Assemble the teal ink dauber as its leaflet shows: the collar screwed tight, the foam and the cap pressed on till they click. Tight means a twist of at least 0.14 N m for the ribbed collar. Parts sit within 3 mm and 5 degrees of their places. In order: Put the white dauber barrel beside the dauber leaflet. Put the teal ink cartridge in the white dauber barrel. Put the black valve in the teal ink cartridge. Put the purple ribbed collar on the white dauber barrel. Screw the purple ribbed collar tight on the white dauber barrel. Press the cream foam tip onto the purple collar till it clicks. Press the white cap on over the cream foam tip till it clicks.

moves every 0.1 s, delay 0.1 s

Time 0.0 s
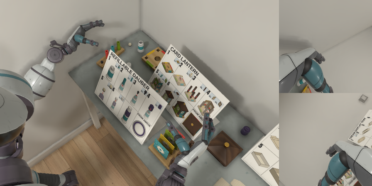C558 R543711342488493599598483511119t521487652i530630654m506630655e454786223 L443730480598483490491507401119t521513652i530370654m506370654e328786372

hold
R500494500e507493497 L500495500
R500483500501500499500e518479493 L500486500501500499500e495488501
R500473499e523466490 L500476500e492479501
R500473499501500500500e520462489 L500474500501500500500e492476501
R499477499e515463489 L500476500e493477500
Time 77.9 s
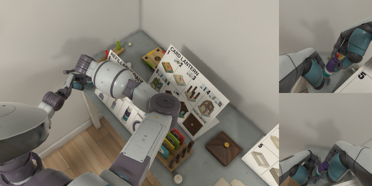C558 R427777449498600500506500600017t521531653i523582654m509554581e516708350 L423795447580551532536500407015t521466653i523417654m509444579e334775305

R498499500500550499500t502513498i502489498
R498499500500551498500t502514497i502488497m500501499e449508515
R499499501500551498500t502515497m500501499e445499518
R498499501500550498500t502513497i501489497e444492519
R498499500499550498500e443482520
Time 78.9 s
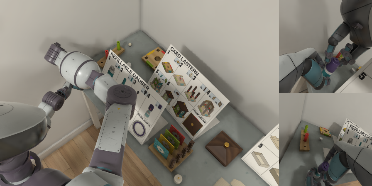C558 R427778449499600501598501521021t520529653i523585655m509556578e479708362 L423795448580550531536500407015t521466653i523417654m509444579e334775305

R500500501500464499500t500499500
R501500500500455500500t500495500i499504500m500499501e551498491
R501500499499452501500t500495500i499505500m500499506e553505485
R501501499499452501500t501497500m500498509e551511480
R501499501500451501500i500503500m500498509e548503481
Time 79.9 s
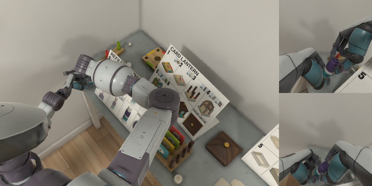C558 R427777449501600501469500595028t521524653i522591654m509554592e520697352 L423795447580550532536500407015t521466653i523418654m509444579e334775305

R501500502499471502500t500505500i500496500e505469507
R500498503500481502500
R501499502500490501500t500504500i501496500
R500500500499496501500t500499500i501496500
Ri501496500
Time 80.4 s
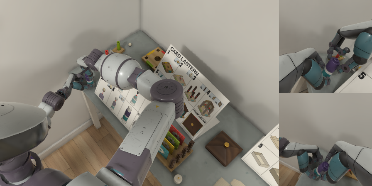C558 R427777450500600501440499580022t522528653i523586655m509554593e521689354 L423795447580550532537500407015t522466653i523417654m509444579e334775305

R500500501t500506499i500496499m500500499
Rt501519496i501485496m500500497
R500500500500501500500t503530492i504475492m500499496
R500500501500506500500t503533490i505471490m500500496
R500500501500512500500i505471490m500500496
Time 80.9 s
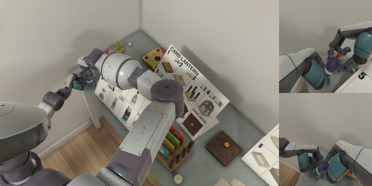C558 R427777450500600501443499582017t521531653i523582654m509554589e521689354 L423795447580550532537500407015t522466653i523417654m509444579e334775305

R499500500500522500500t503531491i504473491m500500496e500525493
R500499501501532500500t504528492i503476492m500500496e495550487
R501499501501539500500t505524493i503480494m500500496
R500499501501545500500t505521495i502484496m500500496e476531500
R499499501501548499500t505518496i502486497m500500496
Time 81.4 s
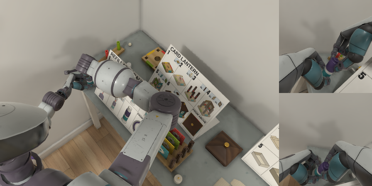C558 R427777450499600500492500600017t519531653i523582654m509554583e519704350 L423795447580550532536500407015t522466653i523417654m509444579e334775305

R498499500501550499500t505515497i502488497m500501497
R499499501501550498500t504513497i501490497e452508515
R499499501500550498500t504511498i501492498m500501499
R499499500499550498500t504510498i501493498e444496518
R498500500499550498500t503512498i501490498e443488519
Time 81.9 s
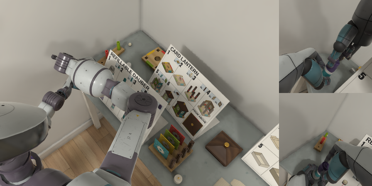C558 R427778449497600501575501566018t520530653i523583654m509555579e498712355 L423795448580551531537500407015t522466653i523417654m509444579e334775305

R498499500500544498500t502508499i501493499e448482517
R498499500500528498500t500502500i500498500
R499499500499511498500t500499500i500500499
R500500499499497499500i500500499
R501500500500483499500t500498500i500501500
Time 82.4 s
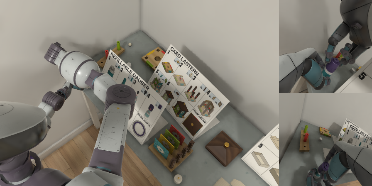C558 R427777449500600501598500521020t520530653i523585654m509555579e479707362 L423795448580550532537500407015t522466653i523418654m509444579e334775305

R501500501500468500500
R500500500499457500500t500496500i499503500e549492494
R501501500499452500500t501495500i500505500m500499505e553500488
R501501500500451501500i499505500m500500507e552510481
R500499500500451501500t501499500m500500507e550506480
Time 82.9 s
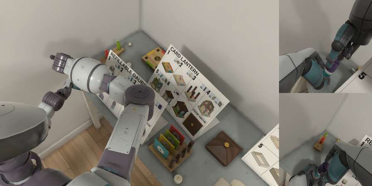C558 R427778450501600500563499578027t521525653i522589654m509555582e496705359 L423795447580550532537500407015t522466653i523418654m509444579e334776305

R500500500500451501500m499500507
R500501500500451501500m499499506
R501500500500453502500m500500505e534483490
R501500500499458502500
R501501500499462502500m500500502e515473501
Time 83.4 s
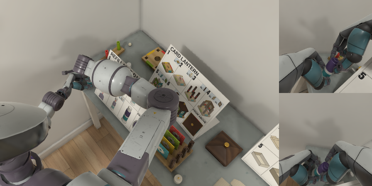C558 R427777449502600501479500598028t521524653i522591654m509554592e517700352 L423795447580550532536500407015t522466653i523418654m509444579e334775305

R500500501500469502500t500504500i500497500e507467506
R501499502500478502500t500505500i500496500
R500499501499487502500t500505500i500496500
R500500500t501500500i500496500
Rt500499500i500496500
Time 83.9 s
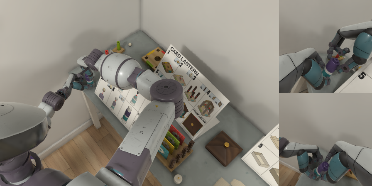C558 R427777450500600501440499580022t521528653i522587655m508554593e521689354 L423795447580550532537500407015t522466653i523418654m509444579e334775305

Rt500504499m500500499
Rt501516497i502488497m500500497
Rt502527493i504477493m500499496
Rt502529492i504475492m500500496
R500500501500506500500t502527492m500500496
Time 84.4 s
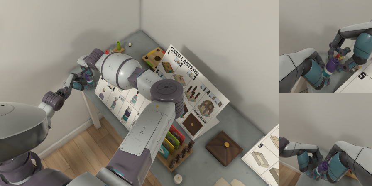C558 R427777450500600501441499581016t522531653i523582654m509554590e521689354 L423795447580550532537500407015t522466653i523417654m509444579e334775305

R499500500500513500500m500500496
R498500500500523500500t503525493i503479494m500500496e499527493
R499499501501533500500t503522494i503482495m500500496e494550488
R500499501501540500500t503518496i502485496m500500496e486546492
R500499501501545499500t504516497i502487497m500500496
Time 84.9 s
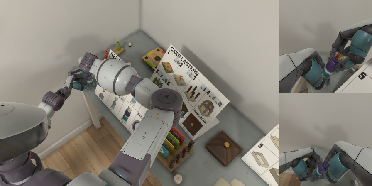C558 R427777449499600500485500599016t520532653i523582654m509554582e519704350 L423795447580551531536500407015t522466653i523417654m509444579e334775305

R498499501501548499500t503514497i501489497m500501497
R497499501501549499500t503513497i501490497
R498499500501550498500t503511498i501491498m500502499
R499499501500550498500i501492498m500501499
R499499501500550498500t503512498i501491498e444496517
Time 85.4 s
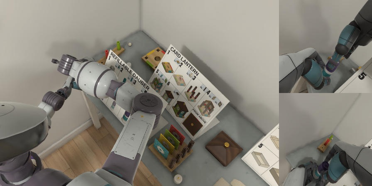C558 R427778449498600501569501572018t520531653i523583654m509556579e497713355 L423795448580550532537500407015t522466653i523417654m509444579e334775305

R499499500500550498500e443487518
R498499500500543498500t502507499i501494499e449486515
R498499500499527498500t500501500i500499500
R499499500t500499500i500500499
R500500500500495499500t501499500i500500499
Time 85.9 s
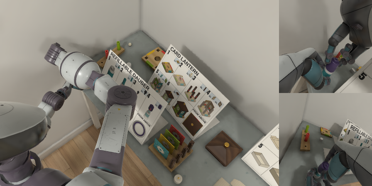C558 R427778449500600501598500520019t520530653i523585654m509556579e478709361 L423795448580550531536500407015t522466653i523418654m509444579e334775305

R501500500500481499500t501499500i500500499
R501500500500467500500t501498500i500501500
R500500501500457500500t500495500i499504501e549490494
R500501500499452500500t500495500i499506501m500499506e552501487
R501501500499452501500m500498509e551504483
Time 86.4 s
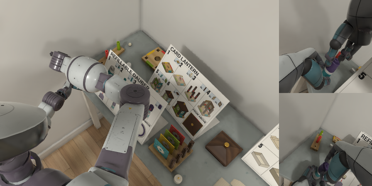C558 R427778449501600500567499574026t521526653i522589655m509555580e497706359 L423795447580550532536500407015t522466653i523418654m509444579e334775305

R501500500500452501500t501499500i500502500m500498509e549508480
R501499500500452501500m500500507e545501481
R500502499499452501500m500501505
R500499501500453502500m500500503
R500500501499458502500m500500502
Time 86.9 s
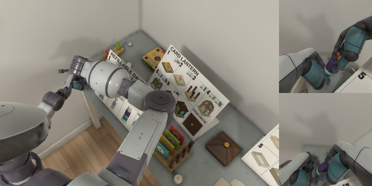C558 R426778449502600501484500599027t521525653i522591655m509554592e517702352 L423795447580550532536500407015t521466653i523418654m509444579e334775305

R501501500499462502500t500501500e515472502
R501500501499470502500t500504500i500496500e508469506
R501499502499480502500t500505500i500495500
R500500502499489502500t500505500i500495500
R501500501500495502500t500501500i500499500
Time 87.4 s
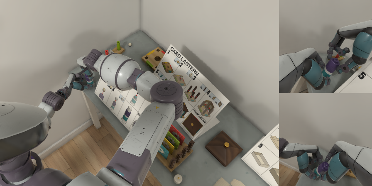C558 R426777450501600501441500581022t521528653i522587655m509554592e521691354 L423795447580550532537500407015t522466653i523418654m509444579e334776305

R501500501500499501500t500509498i501492498m500500499
Rt502520495i503482495m500500496
Rt503531491i505472491
R499500501499504500500t503531490i505473491m500500496
R499500500499511501500t503531490i504472491m500500496
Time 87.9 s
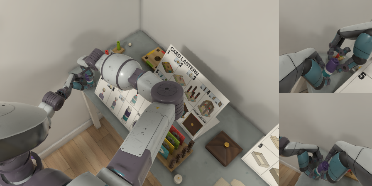C558 R427777450500600501442500581016t521531653i524582654m509554588e521691353 L423795447580550532537500407015t522466653i523417654m509444579e334776305

R498500500500520501500t503527492i503477493m500500496e499518495
R499500500500530500500t504528492i503475492m500500496e495538490
R499500500500538500500t503523494i503480494m500500496 Lt502473491i505530489
R499500501501543499500t503519496i502484496m500500496 Lt503471491i506532488
R498499501501547499500t503516497i502487497m500500497e469522506 Lt503470491
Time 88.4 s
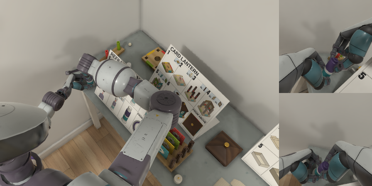C558 R427778449499600499487501599016t521531653i523582654m509554582e519702351 L423795447580551531536500407015t522466653i523418654m509444579e334775305

R498499501501549499500t503514497i501489497m500501497 Lt502470490
R498499501501550498500t503513497i501490498 Li503533487
R498499501500550498500t503511497i501492498m500502499 Li503533487
R498500500500549498500t503510498i501493498e445503516
R498500499500549498500t503509498e445491518
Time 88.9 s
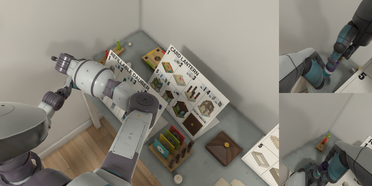C558 R427778449498600500570501571018t521531653i523583654m509556579e499712355 L423795448580551531537500407015t523466653i524417654m509444579e334775305

R498499500500547498500t503508499i501494499e445488516
R498499501499532498500t501503500i500498500
R499499500499514499500t500499500i500499500e480493505
R500499499500499499500i500499500
R500499500500487499500t500499500i500500499
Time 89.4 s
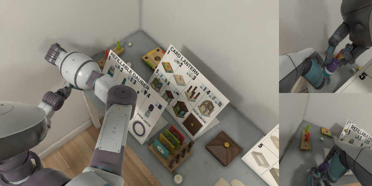C558 R427778449499600501597501523020t520530653i523585655m509556579e479709361 L423795448580551531537499407015t522465653i526417655m509444579e334775305

R500501500500472500500t501499500i500501500
R500500501500459500500t501497500i500503500e547491495
R501501500499454500500t500495500i499505500m500499504e551503487 Lt503471490
R501500500499453501500t500496500m500499507e550508483
R501500500500453501500m500500507
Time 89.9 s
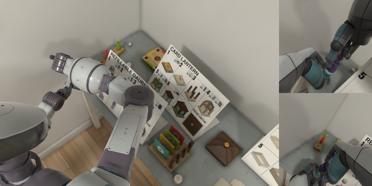C558 R426778449501600499564500577026t521526653i522589654m509556581e496706359 L423795447580550531536500407015t522465653i526417655m509444579e334775305

R501499501501452501500i500501500m500500507e547488487
R500500501500452502500m500499506
R501500500499453502500m500499505
R502499500500458502500 Lt504471490
R501500500499462502500m500500502
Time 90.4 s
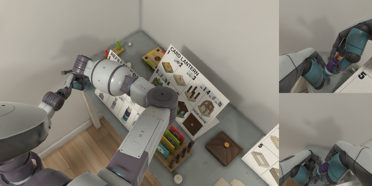C558 R426778449502600500481500598027t521525653i522591654m509554591e517699353 L423795447580551531536500407015t522465653i526417655m509444579e334775305

R500501501499468502500t501503500i500499500e506469505
R501499503500477502500t500505500i500497500
R501498503500486502500t500505500
R500500500499494502500t500499500i500497501
Rt500498500i500497501
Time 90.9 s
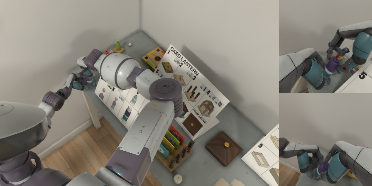C558 R426778450500600501440499580024t521527653i522588655m509554593e520688354 L423795447580551531537500407015t524465653i526417655m509444579e334775305

Ri501496500
Ri501493500
Ri501494500
Ri500495500
Ri500494500 Lt504470490
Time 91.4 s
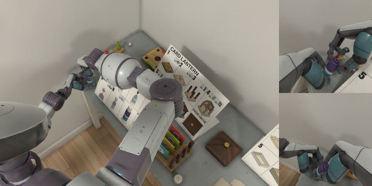C558 R426777450500600501441499580022t521525653i523581655m509554593e520688354 L423795447580551531537500407015t523466653i526417655m509444579e334775305

R501501500500504500500t501509499i501492498m500500499
R502501500500510500500t502520496i503484495m500500496
R502501500500520499500t502527494i504477492e501516496
R501500500500530499500i504477492m500500496e498541490
R500500500501537500500t503529492i504472489m500500496e491547490
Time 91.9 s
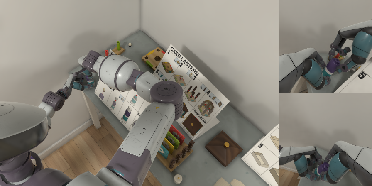C558 R427778450500600500459500591019t520528653i524579655m509554589e521691353 L423795447580551531536500407015t523466653i526417655m509444579e334775305

R501499501501542500500t505532491i505469488m500500496e480541494
R500499501501544499500t506535489i506467486m500500496e470532501
R499500500500545499500t506534490m500500496
R498500499500545498500t508534490m500500496
R498499499500545498500t509534490m500500496
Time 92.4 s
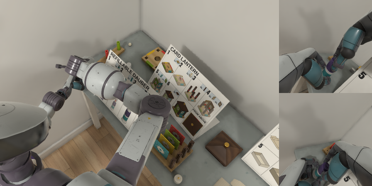C558 R428778450498600500544501590018t517528653i524578655m509555582e506712353 L423795447580551531536500407015t523466653i526417655m509444579e334776305

R498499499500542498500e454499515 Lt505470490
R499499499500535498500t511535489i506469487m500501498
R499499499500525498500e471491511
R499500499499513499500 Lt507471490
R500499500499504499500
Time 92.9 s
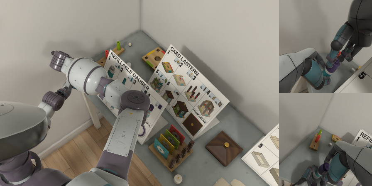C558 R427778450499600501584500554018t515528653i523577654m509556579e490711358 L423795447581550531536500407014t522465653i527417655m509444579e333775305

Rt515535489
hold
hold
hold
R499498500t516535490
hold
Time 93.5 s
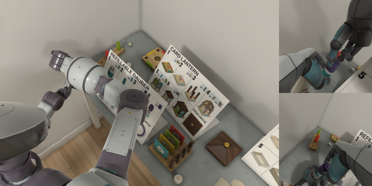C558 R427778449500600501584499554018t515528653i524577655m509556579e490711358 L423795447581551531536500407014t523465652i527417655m509444579e333775305

Lt508471491
hold
Rt516536489i505470488
Rt515531492i504472489
Rt506514497i498486495 Lt505474492i501530489
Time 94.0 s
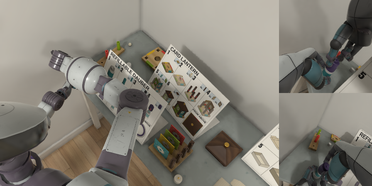C558 R427778449500600501584499554017t519529653i532578655m509556579e490711358 L423795447581551531536500407015t526466653i526417655m509444579e333775305

Rt497499500i494499499 Lt503476493i501527490
Rt499499500i499500500 Lt505477494i502526491
Rt501499500i499500500 Lt505478494i503523493
Rt501499500i499500500
Rt501498499i499501499 Lt503476493i503521493
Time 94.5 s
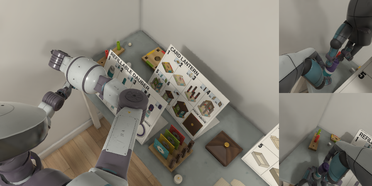C558 R427778450500600501584500554021t516526653i525580655m509556579e489711358 L423795447580550531536500407016t526468653i523419654m509444579e334775305

Rt502495500i498506499m500499502 Lt503477493
Rt503495500i496511499m500499507 Lt502477494
Rt504495500i496515499m500498509
Rt503499500i498508500m500499509 Lt501476493i503522493
Rt502501500i500502500m500500507
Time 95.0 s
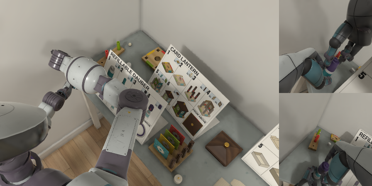C558 R427778449500600501584500554031t519521653i522592654m509554585e489711358 L423795447580550532536500407016t526468653i523419654m509444579e334775305

Lt501479494i503520494
R500492500 Lt500490498i501509498
R500481500t501501500 Lt501500500i500499500
R502469499500501500500e508475508 Lt500501500
R504460496500503500500m499500501e511467510
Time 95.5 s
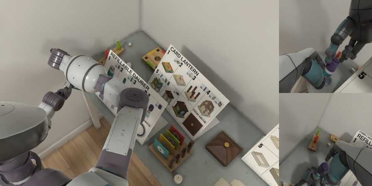C558 R427774449500600501584500554032t521522653i522594654m509554592e490709359 L423795447580550532536500407018t526469654i523418654m509444579e334775305

R507453492500504500500e515466508 Lt500501500i500499500
R512453486499505500500e520463506
R521461477499505500500e529466501 L494496497t500506500i499494500m500501502
R529474467499505500500e538470495 L484492493t498510499i499490500m500501507
R534488460498506500500 L479482491500501501500t497508499m500500507
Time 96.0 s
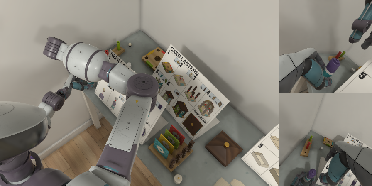C558 R432751443500600502588499547031t521522653i522594654m508554593e501691362 L422795447580550532537500407022t526472654i523415654m509444579e333775304

R536495458498506500500 L480467491500502501500t496497500i500499501m500501512
R536501458498505500500e541490484 L488455495500503503500t497493500i500504500e471487509
R536504458498505500500e539471486 L497448500500504505500e475488521
R536503459499506500500e536457487 L509450507501503509500t500498500e489495535
R537503459498506500500e532452486 L519458514501502514500t500491498i501510498m500500498
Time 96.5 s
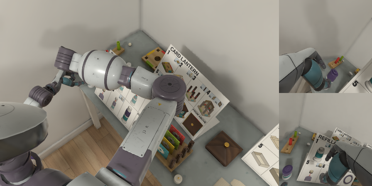C558 R450748420500600502592500539031t521522653i522594654m508554593e524682354 L414776444579554529533502406024t522472653i522410654m509446593e320769307

R537504458498506500500e528451485 L527470521500501518500t500499500i500501500m500499500
R537502458498506500500e528462482 L532479527501500519500t500499500i500501500
R537504457498506500500e532484477 L534490532501502518500t501489498i502510498m500500498
R537505458498506500500e532491475 L535497536500507516500t500501501i500500501m500500501
R535502461498505500500e523472478 L536499541500511514500t499504501m500500501
